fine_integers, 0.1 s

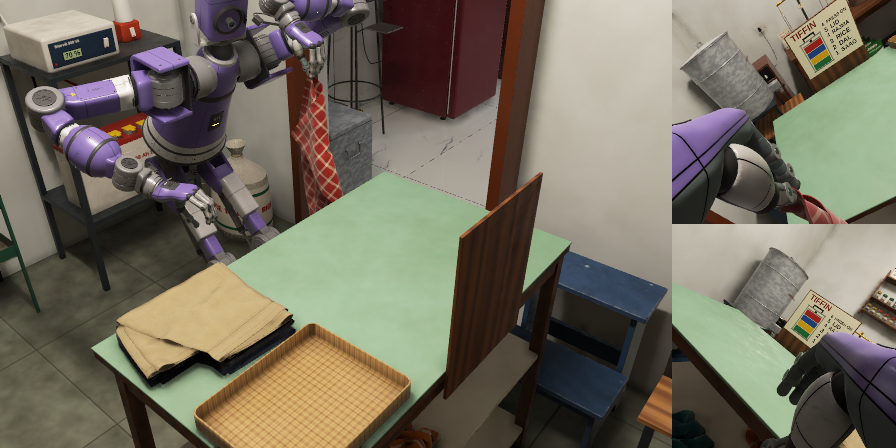R 399 -351 883, 45 21 -87, 78 37 50, 44, tips 14 17 124, 21 76 125, 4 76 125, -13 77 121. L 388 81 1148, 15 1 -99, -99 -8 -15, 0, tips 15 -44 125, 22 -53 126, 6 -49 126, -12 -47 122. Base. Camera 1591 -1178 1766, -56 63 -54, 75 66 -2
39870,-35053,88265,14901,23600,6313,4399,1448,1732,12396,2098,7642,12493,381,7621,12509,-1295,7728,12114,38792,8051,114813,-22255,20576,-1516,0,1516,-4352,12455,2238,-5259,12616,613,-4863,12644,-1245,-4683,12157,0,0,0

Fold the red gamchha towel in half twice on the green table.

39873,-35059,88255,14904,23601,6309,4432,1461,1709,12397,2095,7647,12491,385,7679,12505,-1292,7733,12110,38788,8054,114913,-22264,20575,-1479,0,1994,-7847,10532,1855,-2986,11503,486,-3699,11947,-1240,-4640,12198,-2,1,0
